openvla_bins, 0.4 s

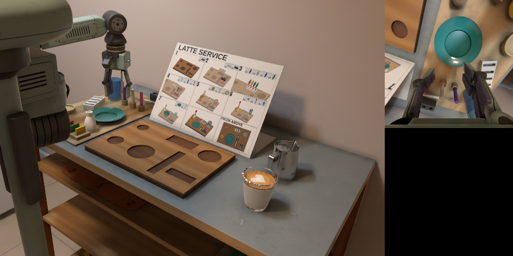R -267 -131 1283, -4 88 47, -96 -16 21, 62. Base. Camera 546, 6 -90 -43

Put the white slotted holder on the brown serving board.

62 122 173 120 119 124 131 128 128 128
